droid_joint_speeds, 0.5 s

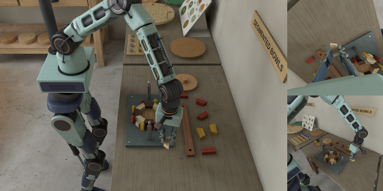R joints 19 47 -26 94 28 44 49, 461 -324 110, 1 -1 -100, -96 28 -2, 23. Torso joints 440. Base. Camera 367 -1033 1042, -1 72 -69, 100 0 0

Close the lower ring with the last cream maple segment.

[-0.55, -0.31, -0.20, 0.58, 0.12, -0.20, 0.79, 0.91, 0.000, 0.000, 0.000, 0.000]
